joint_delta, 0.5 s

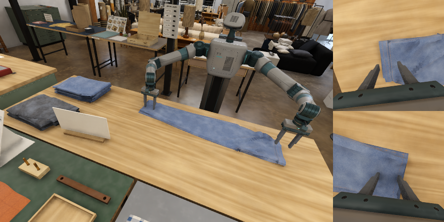R joints 58 54 -54 85 -109 97 -156, 634 -466 838, 0 -1 -100, 1 -100 1, 66. L joints 72 46 -59 66 -109 101 -165, 712 472 912, 0 0 -100, 0 -100 0, 66. Torso joints 683. Base. Camera 1602 -24 1617, -76 -23 -61, -35 93 8

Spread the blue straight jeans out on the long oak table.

R498491498505500501513475 L501499500499500500499500 B500500500
